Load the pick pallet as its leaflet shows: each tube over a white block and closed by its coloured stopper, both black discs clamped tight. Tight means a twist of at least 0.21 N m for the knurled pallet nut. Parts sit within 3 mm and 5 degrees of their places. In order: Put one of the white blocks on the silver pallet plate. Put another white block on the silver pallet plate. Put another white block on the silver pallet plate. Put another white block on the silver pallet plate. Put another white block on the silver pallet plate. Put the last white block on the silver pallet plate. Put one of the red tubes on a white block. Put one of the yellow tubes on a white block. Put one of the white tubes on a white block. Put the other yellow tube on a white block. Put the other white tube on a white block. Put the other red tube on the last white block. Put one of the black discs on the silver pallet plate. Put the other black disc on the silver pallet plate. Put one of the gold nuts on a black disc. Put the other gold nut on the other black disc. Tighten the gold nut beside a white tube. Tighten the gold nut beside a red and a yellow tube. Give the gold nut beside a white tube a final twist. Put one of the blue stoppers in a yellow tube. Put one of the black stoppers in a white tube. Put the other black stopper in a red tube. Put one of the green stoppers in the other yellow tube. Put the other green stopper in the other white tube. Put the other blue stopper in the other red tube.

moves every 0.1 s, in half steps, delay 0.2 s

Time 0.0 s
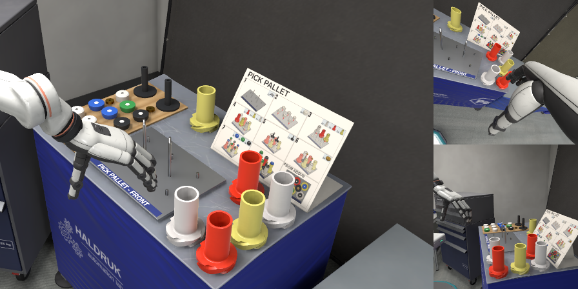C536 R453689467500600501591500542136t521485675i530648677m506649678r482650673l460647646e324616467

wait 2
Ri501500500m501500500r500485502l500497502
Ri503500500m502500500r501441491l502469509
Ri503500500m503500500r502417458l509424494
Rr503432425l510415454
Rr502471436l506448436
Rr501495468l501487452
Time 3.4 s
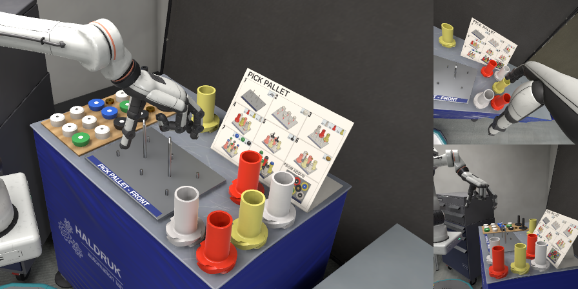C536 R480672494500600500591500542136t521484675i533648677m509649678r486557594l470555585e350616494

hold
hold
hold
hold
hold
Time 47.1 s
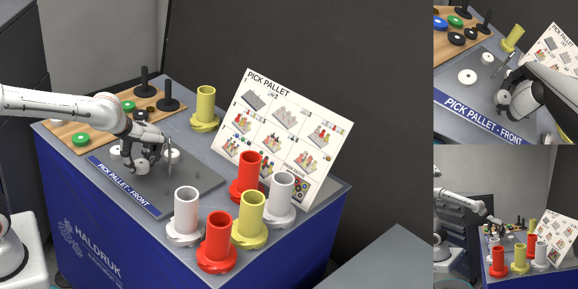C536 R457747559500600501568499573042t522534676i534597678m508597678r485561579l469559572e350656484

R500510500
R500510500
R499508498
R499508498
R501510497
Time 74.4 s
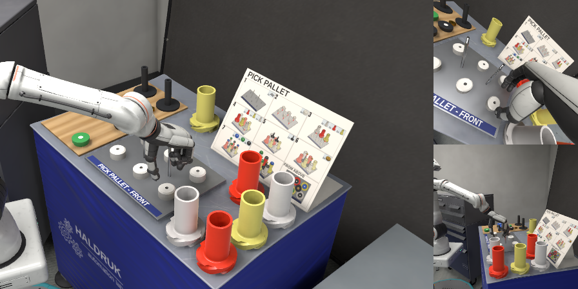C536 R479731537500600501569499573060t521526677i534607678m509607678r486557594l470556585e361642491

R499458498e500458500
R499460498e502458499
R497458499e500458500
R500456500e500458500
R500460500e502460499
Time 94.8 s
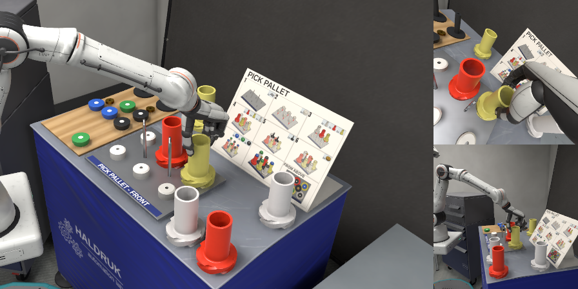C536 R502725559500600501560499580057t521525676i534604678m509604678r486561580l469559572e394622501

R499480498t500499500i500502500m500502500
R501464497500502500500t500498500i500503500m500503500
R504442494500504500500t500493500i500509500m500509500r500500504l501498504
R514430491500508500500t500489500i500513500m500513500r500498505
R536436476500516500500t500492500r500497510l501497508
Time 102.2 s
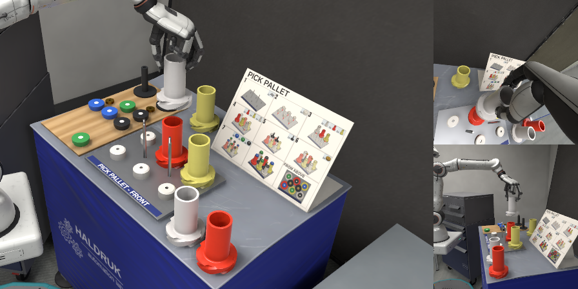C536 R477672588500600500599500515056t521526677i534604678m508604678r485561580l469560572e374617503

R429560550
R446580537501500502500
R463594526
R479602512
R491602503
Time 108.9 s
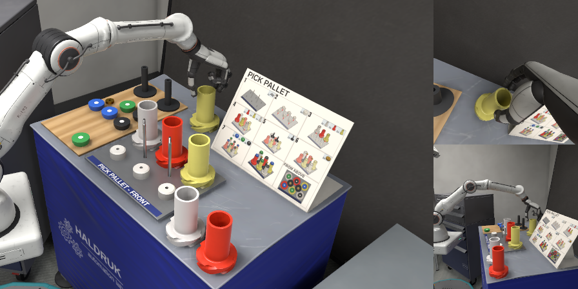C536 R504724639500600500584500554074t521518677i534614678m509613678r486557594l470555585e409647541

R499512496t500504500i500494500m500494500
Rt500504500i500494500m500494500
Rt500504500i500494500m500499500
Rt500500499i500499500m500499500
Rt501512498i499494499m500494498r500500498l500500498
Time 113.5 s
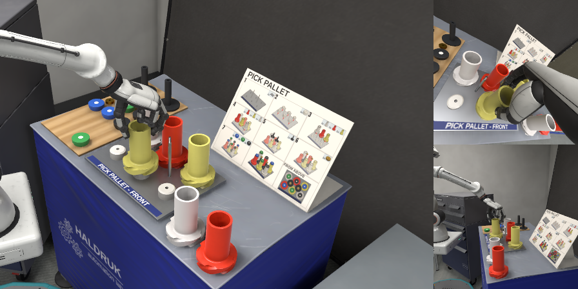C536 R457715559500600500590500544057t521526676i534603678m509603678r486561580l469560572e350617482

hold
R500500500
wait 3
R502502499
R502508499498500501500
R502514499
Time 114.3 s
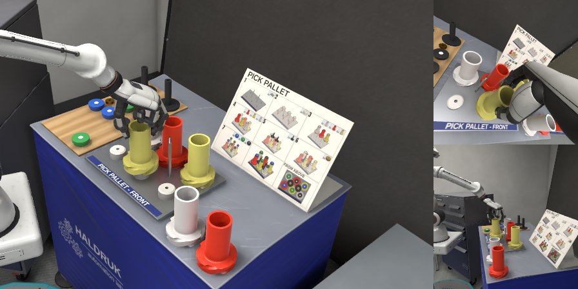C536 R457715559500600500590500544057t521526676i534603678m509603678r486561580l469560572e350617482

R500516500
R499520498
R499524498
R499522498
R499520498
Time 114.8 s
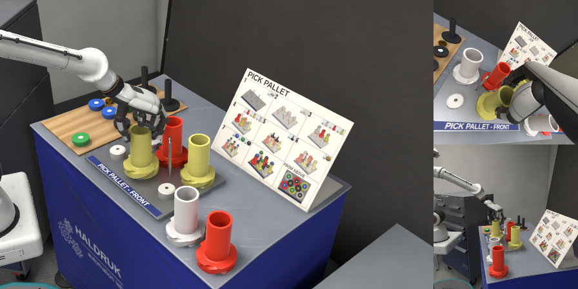C536 R457720559500600499590501544057t521526676i534603678m509603678r486561580l469560572e352616484

R499516498
R499512498
hold
R499502498
hold
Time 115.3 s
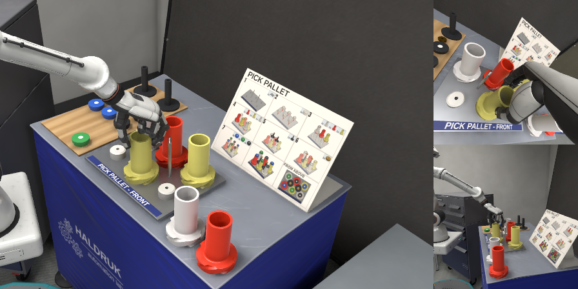C536 R457725559500600499590500544056t521525676i534603678m509603678r486561580l469560572e354616485

hold
Rt502518497i499492499m500492498
R499500498t500499500i500499500m500499500
R499498498i500501500m500501500
R499496498t500499500i500501500m500501500
R499482498t500499500i500502500m500502500
R501466497t500498500i500503500m500502500
R504444494t500493500i500509500m500509500r500499502l501497503
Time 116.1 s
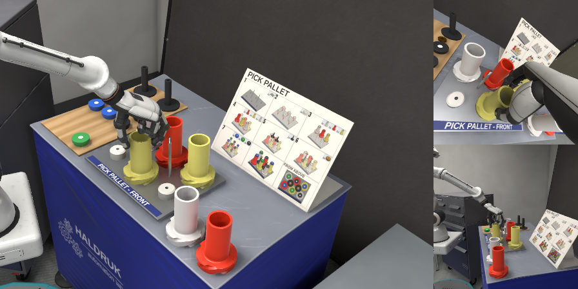C536 R457724559500600500590500544062t521522676i534605678m509606678r486561580l469560572e353616485

R510432486501498502500t500488500i500513500m500514500r500497509l500498504
R525436463501492502500t500492500m500511500r500499507l501497508
R539452439500490500500t500497500r500499504l501499505
R551472424500490500500r500500503
R554490416501488502500t500501500l501500502
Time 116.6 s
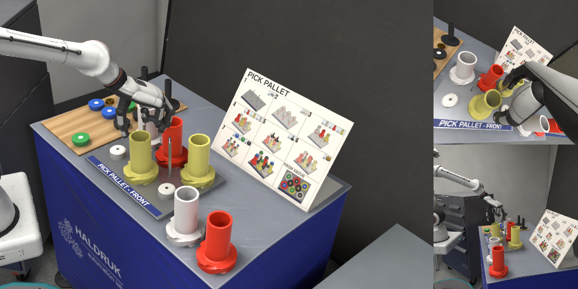C536 R462708551500600500588500548086t521512676i534619678m509619678r486559588l469556580e348617483

R555500413498486501500r500500503l500500502
R555502413497486499500r500500503l500500502
R555500413500486500500l500500503
R555500413500486500500r500499502
R554502416497488499500r500499502
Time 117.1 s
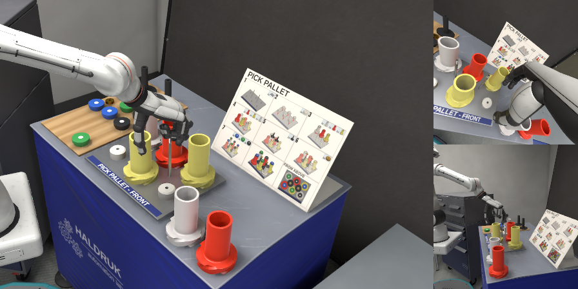C536 R476707531499600501581500558085t521513676i534619678m509620678r486558592l469556582e353616489

R554502416497488499500
R551504419498490501500
R547512425498490501500
R535526444
R520538467499496498500
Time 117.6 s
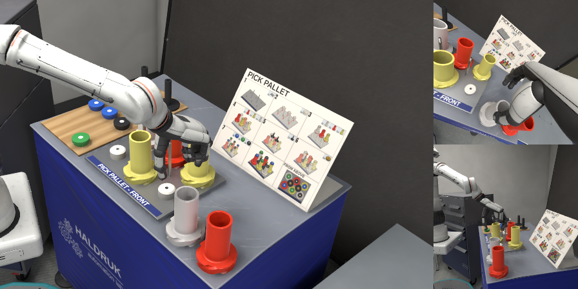C536 R492708506499600502573499568085t521513676i534619678m509620678r486557594l469556584e373616490

R507536485499496498500
R502528493
R499514498
hold
hold
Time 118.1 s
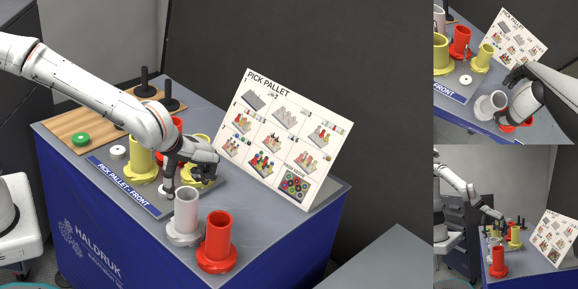C536 R496716501500600502571499570085t521513676i534619678m509620678r486557594l469556584e380617488

hold
R498508501497498499500t500503500i499497500m500497500
R497520503t500506500i499495500m500495500
R499532503i500495500m500495500
R498538501t500505500i500495500m500495500
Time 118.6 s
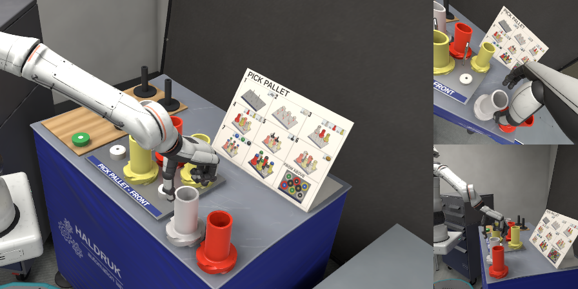C536 R496718501500600500571500571082t521514676i534618678m509618678r486557594l469556584e380617488

R497536499t500504500i500495500m500495500
R497528499t500504500i500495500m500495500
R500518500t500504500i500495500m500495500
R498512501t500504500i500495500m500495500
R498506501t500504500i500495500m500495500
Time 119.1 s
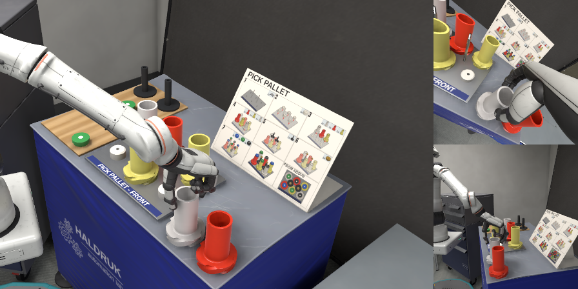C536 R496727502500600500571500571065t521523676i534609678m509609678r486557594l469556584e384618488

Rt500504500i500495500m500495500
Rt500505499i500497499m500497499r500500499
Rt501519497i499492498m500492497r500500496l501500497
Rt502531493i498487497m500487495l501501496
Rt503534492i498485497m500485495r500500496
Rt503534492i498483497m500483495r500500496l501501496
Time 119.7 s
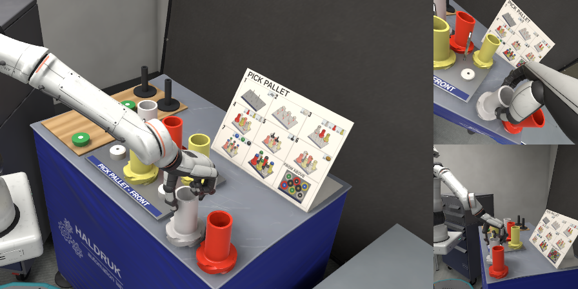C536 R496728502500600500571500571058t521525676i534604678m509605678r486557592l469556584e384618488

Rr500500496
R499496498r500501496l501501497
R499482498r500501496l500501497
R498466501
R495444508r499501496l500501497
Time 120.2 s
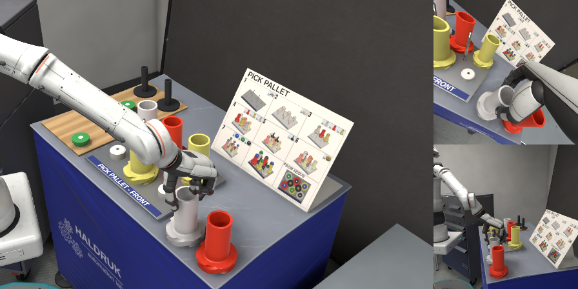C536 R495728501500600500571500571057t521526676i534604678m509605677r486558585l470558577e383618488

R489428521
R478430544r499501497l500501497
R467446567r500502498
R460468583
R459484590
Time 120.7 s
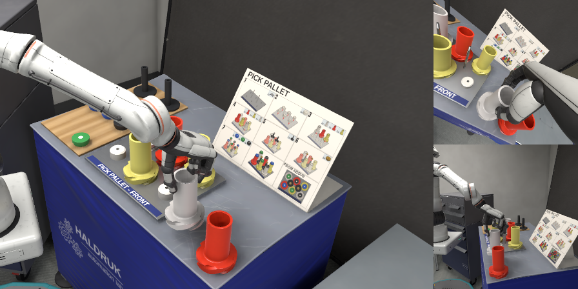C536 R493714507501600500571499571057t521526676i534604678m509605677r486559581l469559573e376616490

R458492588
R460496581
R469506565
R477518547
R488522526
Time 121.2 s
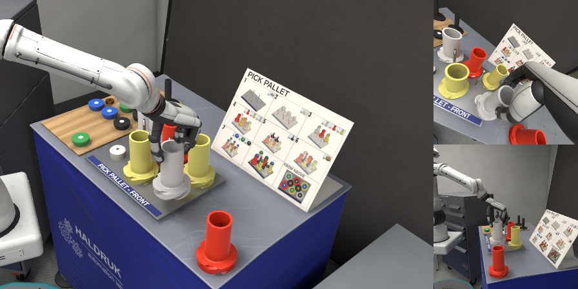C536 R482709530500600499571500571057t521526676i534604678m509605677r486560579l469560572e364615491

R495522508
R498512501
hold
R499498498
hold
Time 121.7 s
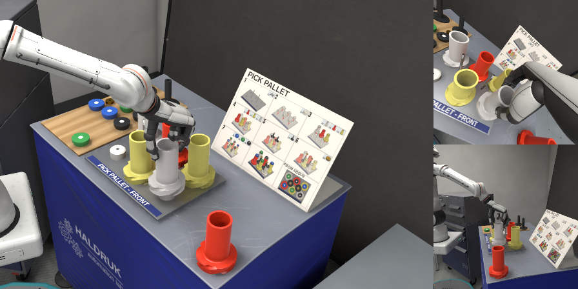C536 R479715537500600500571500571057t521526676i534604678m509605677r486560579l469560572e364615491

hold
R499502496503500501500
R499508496
R499514496502500499500
R499518498
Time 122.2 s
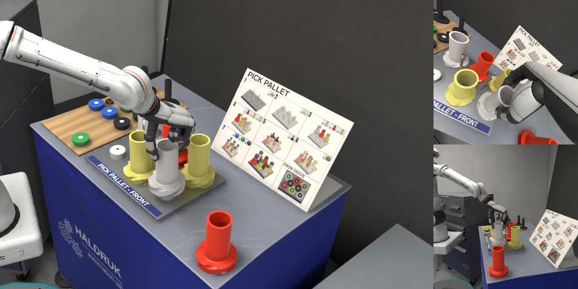C536 R479715537499600501571500571057t521526676i534604678m509605677r486560579l469560572e364615491

R499522498
R498524501
R498524501
R498520501
R499516498
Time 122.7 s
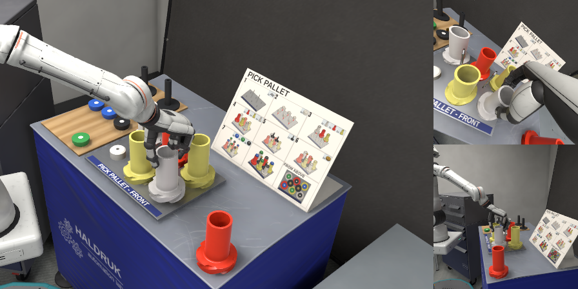C536 R479722537499600502571499571057t521526676i534604678m509605677r486560579l469560572e366615492

R499512498
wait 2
Rt502525495i499487498m499488497
Rt501509499i500496499m500496499
R497500499t500499500i500501500m500501500
R497496499t500499500
R497484499t500498500i499501500m500501500
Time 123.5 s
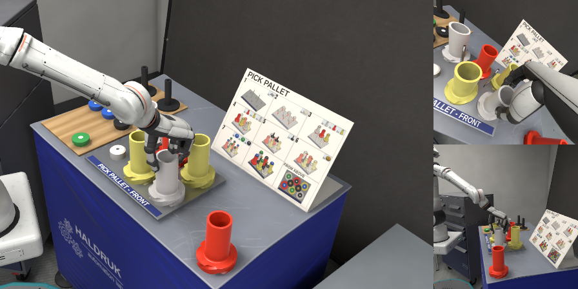C536 R479725537500600502571499571057t521526676i534604678m509605678r486560579l469560572e368615492

R499468498t500498500i500502500m500502500
R504444494500502500500t500495500i500506500m500506500r500499502l500499502
R510430486500504500500t500491500i500512500m500511500r500496504
R524434461501506502500t500491500i500511500m500510500r500498508l501497507
R541450438501510502500r500499506l501498504
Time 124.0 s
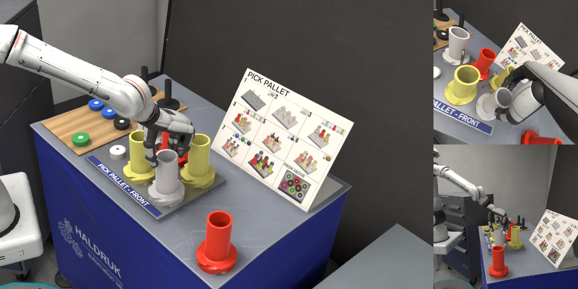C536 R479718536500600502571499570066t521522676i534609678m509609678r486560580l469559573e365615491

R553472423500512500500r500500504l501498507
R554490416498514501500m500501500r500500503l501499506
R554500416498514501500r500500503
R556502415498514501500r500500503
R556502415497514499500r500500503l500500501
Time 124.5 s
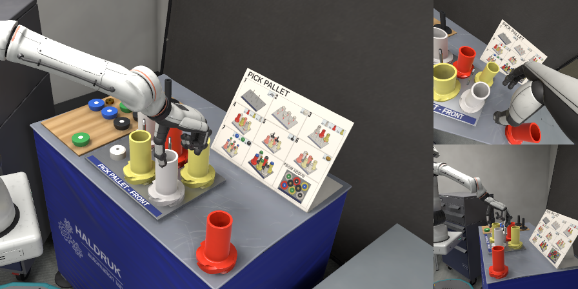C536 R490707520500600502577499563085t521513676i534619678m509619678r486557589l470556582e368615491

R556500415497516499500r500500503
R554500416499516498500
R555500418499514498500
R554504420497512499500
R546510430497512499500
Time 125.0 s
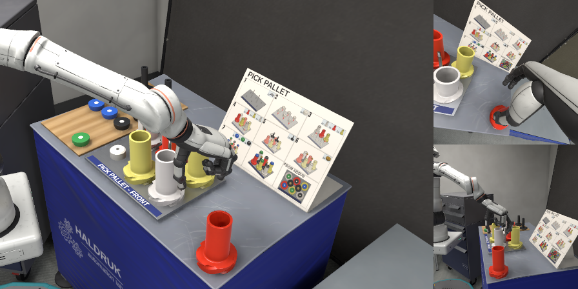C536 R506707497499600503585499552085t521513676i534619678m509619678r486557593l469556584e381617488

R533526445497510497500
R521538465497506497500
R510536486499504498500
R503526497
R497514499
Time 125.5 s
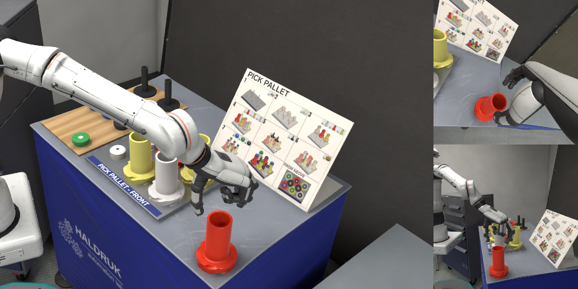C536 R517713480499600502590500544085t521513676i534619678m509620678r486557593l469556584e393621483

hold
hold
hold
hold
hold
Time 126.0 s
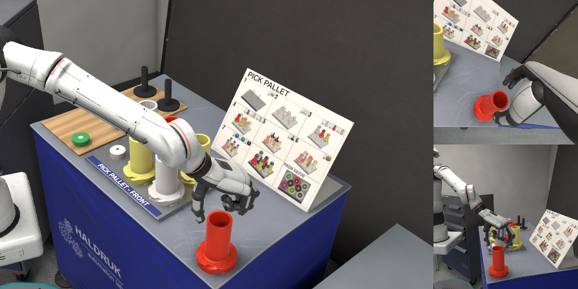C536 R518717479500600502590499543085t521513676i534619678m509620678r486557594l469556584e394621483

R497498503
hold
hold
hold
R497508499497502499500t500506500i500495500m500495500
R497518497
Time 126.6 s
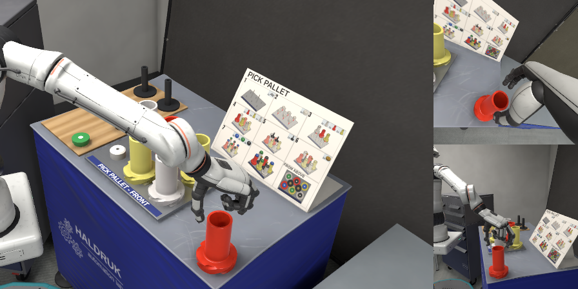C536 R518717480500600502590499543085t521513676i534619678m509620678r486557594l469556584e394621483

R497530499499502498500t500506500i500495500m500495500
R498536501t500504500i500495500m500495500
R498534501t500504500i500495500m500495500
R498526501t500504500i500495500m500495500
R497518499t500504500i500495500m500495500
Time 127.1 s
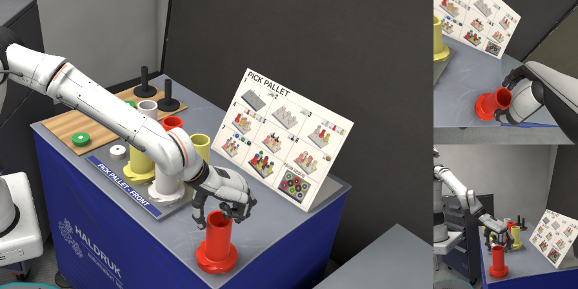C536 R518724479501600501591499541070t521520676i534612678m509612678r486557594l469556584e395622483

R498510501t500504500i500495500m500495500
Rt500503500i500495500m500495500
Rt500499500i500499500m501500500
Rt501512499i499495499m500495499r500500498l501500499
Rt502525496i499489498m500490497r500500496l501501496
Rt503534493i498484497m499485496r500500496
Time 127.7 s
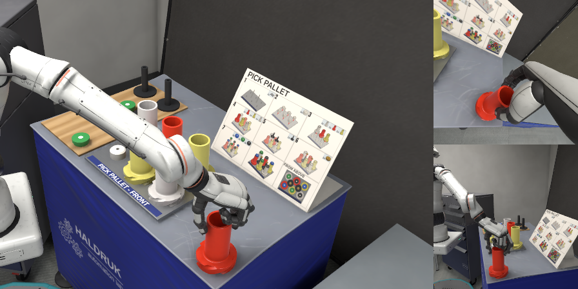C536 R518728479501600501591499541061t521524676i534606678m509606678r486557593l469556584e396622483

Rr500500496l501501496
Rt502534492i498482496m499483495r500500496l501501497
Rr500500496l501501497
R498496501r500501496l500501497
R498482501r499501496l500500497
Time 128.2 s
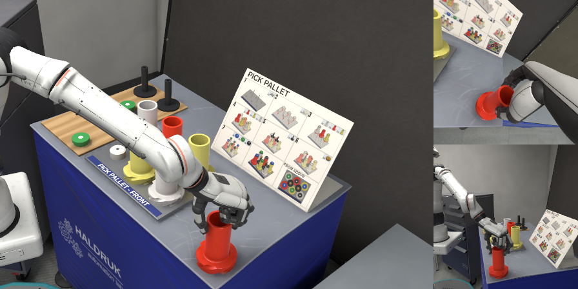C536 R517728479501600501591499541057t522527676i534605678m508605678r486557588l470557579e396622483

R498460501r499501496l500501497
R498432501
R495410504t503534492r500502498l500501497
R489398510
R482394520
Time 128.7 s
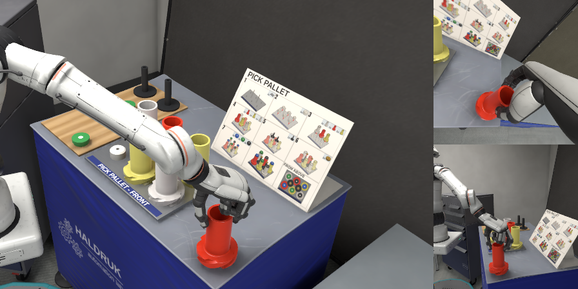C536 R517718479501600501591499541057t521527677i534604678m508605678r486558581l469559574e392621484

R472398534r499502498
R462404546
R451418559
R443432570
R437450577
